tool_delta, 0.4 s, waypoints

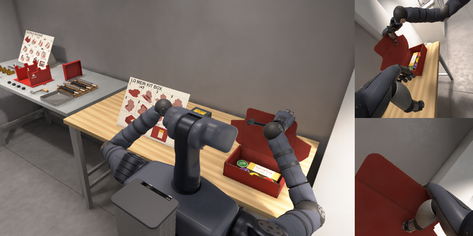R 478 646 1077, 36 76 54, 43 -65 63, 83, tips 15 -2 124, 21 95 125, 4 96 125, -12 96 122, -27 94 107. L 81 711 994, 10 100 1, -99 10 -5, 66, tips 15 -6 124, 21 -87 125, 4 -87 125, -12 -88 122, -28 -90 109. Base. Camera 1696, 1 50 87, 100 -2 0

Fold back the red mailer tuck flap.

R499479509474499500499t500500500i500500500m500500500r500500500l500504498 L499499501500500500499t500499500i500500500m500500500r500500500 B500500500
